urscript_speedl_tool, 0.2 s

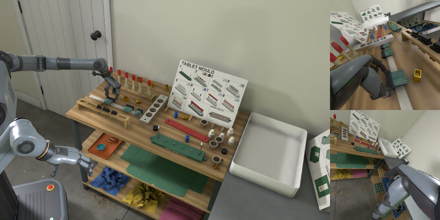R -270 825 620, 0 100 0, 95 0 32, 96, tips 17 -13 122, 29 106 123, 6 107 125, -18 107 121. L -258 1138 1425, -11 95 -29, -96 -2 28, 24, tips 15 -16 123, 26 -70 124, 6 -44 71, -13 -40 63. Base. Camera 1161, 4 65 76, 100 -7 0

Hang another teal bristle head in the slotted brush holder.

speedl(in_tool([0.000, 0.000, 0.000, 0.00, 0.00, 0.00]), a=5) # right
rq_move(0) # right
set_thumb([0.000, 0.000, 0.000]) # right
set_index([0.000, 0.000, 0.000]) # right
set_middle([0.000, 0.000, 0.000]) # right
set_ring([0.000, 0.000, 0.000]) # right
speedl(in_tool([0.085, -0.026, -0.139, 0.02, -0.29, 0.00]), a=5) # left
rq_move(231) # left
set_thumb([0.000, 0.013, 0.005]) # left
set_index([0.000, -0.010, 0.006]) # left
set_middle([0.000, 0.000, -0.008]) # left
set_ring([0.000, 0.000, -0.008]) # left
set_base([0.000, 0.000, 0.00])
